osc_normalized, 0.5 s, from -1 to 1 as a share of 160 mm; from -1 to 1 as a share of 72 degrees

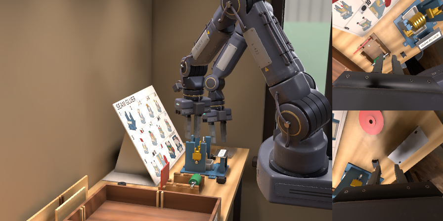R 351 -294 72, -14 16 -98, -75 -66 0, 36. L 394 5 167, 0 0 -100, -71 -71 0, 22. Base. Camera 104 1397 552, 26 -94 -21, -96 -27 2

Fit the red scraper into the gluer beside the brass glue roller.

[0.001, 0.002, 0.000, 0.000, 0.000, 0.000, 0.35, 0.309, 0.358, -0.236, 0.000, -0.002, -0.466, 0.61, 0.000, 0.000, 0.000]
